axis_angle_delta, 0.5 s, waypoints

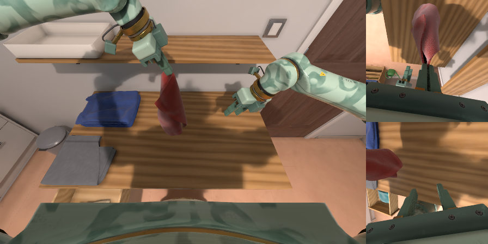R 436 -193 1080, 15 33 -93, 30 -91 -28, 45. L 472 46 1239, 16 -40 -90, 99 4 16, 3. Base. Head 0 54. Camera 107 0 1475, 58 0 -81, 0 -100 0

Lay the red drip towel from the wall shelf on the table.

right position: 0.4 3.1 0.8; rotation: 0.48 -0.65 0.59 33.2
left position: 0.0 0.0 0.0; rotation: 0.16 0.95 0.28 0.1; gripper: 0.0
base: 0.0 0.0 0.0
